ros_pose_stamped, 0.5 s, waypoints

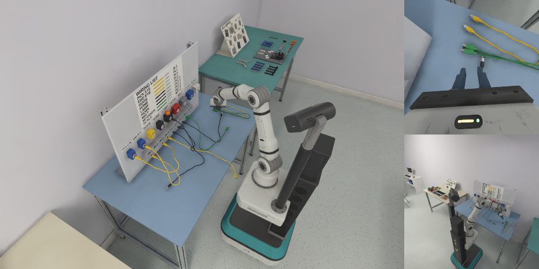R 558 -311 93, 22 -41 -89, -89 -46 -1, 27. Base. Camera -20 948 1254, 34 -60 -72, -87 -49 0
pose: {position: {x: 0.5578, y: -0.3113, z: 0.0934}, orientation: {x: 0.830, y: -0.504, z: 0.206, w: 0.120}}
gripper: {position: 0.0268}
base: {forward: 0.0000, left: 0.0000, turn_left: 0.000}

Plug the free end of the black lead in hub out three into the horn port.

pose: {position: {x: 0.5364, y: -0.3451, z: 0.0597}, orientation: {x: 0.781, y: -0.575, z: 0.196, w: 0.144}}
base: {forward: -0.0001, left: 0.0000, turn_left: 0.000}
